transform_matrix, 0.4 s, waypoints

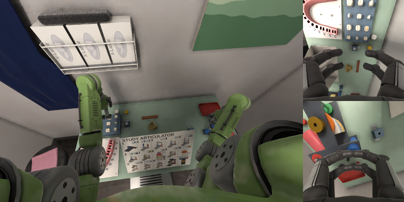R 354 -476 959, 0 0 -100, 42 91 0, 0, tips 19 -6 130, 18 4 130, -18 4 130, -18 -6 130. L 463 219 1066, 0 0 -100, 100 4 0, 49, tips 18 32 130, 18 -32 131, -18 -32 130, -18 32 131. Base. Head -7 56. Camera 103 -9 1669, 56 -7 -83, -12 -99 0
right matrix: -0.910 0.415 0.001 0.354 0.415 0.910 0.003 -0.476 0.001 0.003 -1.000 0.959; gripper: 0.000; thumb: 0.019 -0.006 0.130; index: 0.018 0.004 0.130; middle: -0.018 0.004 0.130; ring: -0.018 -0.006 0.130
left matrix: -0.042 0.999 0.000 0.463 0.999 0.042 0.003 0.219 0.003 0.000 -1.000 1.066; gripper: 0.049; thumb: 0.018 0.032 0.130; index: 0.018 -0.032 0.131; middle: -0.018 -0.032 0.130; ring: -0.018 0.032 0.131
base: 0.000 0.000 0.000
head: -0.120 0.972

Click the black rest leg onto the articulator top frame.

right matrix: -0.822 0.570 0.000 0.366 0.570 0.822 0.004 -0.478 0.002 0.003 -1.000 0.960; thumb: 0.019 -0.012 0.129; index: 0.018 0.009 0.128; middle: -0.018 0.009 0.128; ring: -0.018 -0.010 0.128
left matrix: -0.038 0.999 -0.004 0.464 0.999 0.038 -0.003 0.219 -0.003 -0.004 -1.000 1.065; ring: -0.018 0.032 0.130
